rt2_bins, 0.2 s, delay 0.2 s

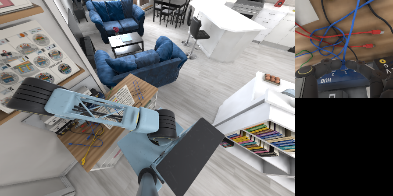R 677 375 928, 35 0 -94, 10 99 4, 7, tips 0 -17 159, 30 126 155, 0 13 161, -30 127 155. Base. Camera -7 159 1898, 41 -35 -84, -65 -76 0

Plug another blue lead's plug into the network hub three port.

0 140 98 125 129 128 139 255 128 128 128 128 128 128 128 128 128 128 128 128 128 128 128
